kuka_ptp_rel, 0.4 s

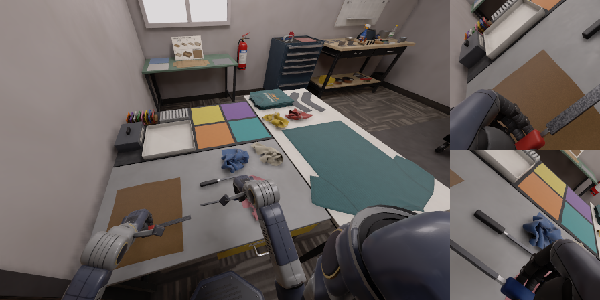R joints 47 -8 -52 123 -8 -81 1, 401 -160 893, 0 0 -100, 100 1 0, 16, tips 15 30 124, 21 61 126, 4 61 125, -12 60 121, -28 57 109. L joints -70 -29 53 124 7 -71 28, 376 200 864, 0 0 -100, -100 0 0, 16, tips 15 -30 124, 21 -61 125, 4 -61 126, -13 -60 122, -28 -57 109. Torso joints 615. Base. Head -15 45. Camera 111 -21 1479, 68 -18 -71, -26 -97 0

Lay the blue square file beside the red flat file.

R: GRIP(0.8)
L: GRIP(0.5)
SET_base({forward 2.1, left 18.1, turn_left -0.05})
